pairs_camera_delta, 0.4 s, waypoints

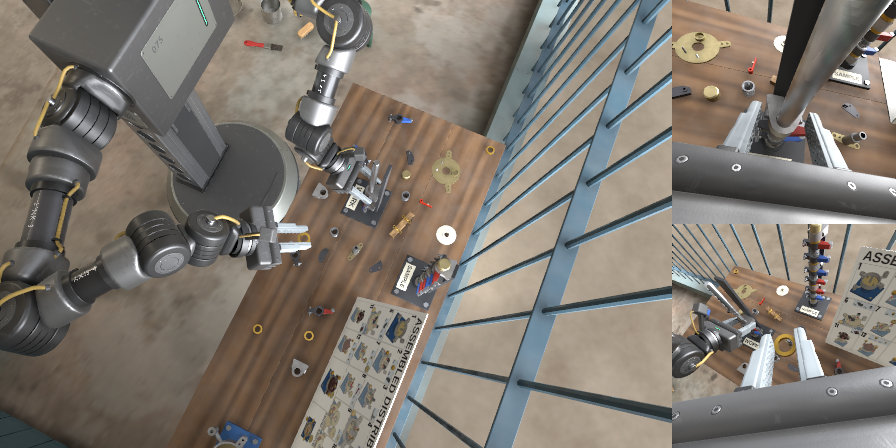R -67 27 907, 75 1 66, 20 95 -25, 24. L 92 -89 1199, 70 49 53, -43 87 -23, 50. Base. Camera 2016, 0 -25 -97

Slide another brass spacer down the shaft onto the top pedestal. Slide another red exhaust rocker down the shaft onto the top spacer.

R: position x=+16 y=-27 z=+12 grip=-22 | L: position x=-17 y=-13 z=-14 rotation rx=+0.3 ry=-0.3 rz=+0.2 grip=-1 | base forward=+0 left=+0 turn_left=+0.0
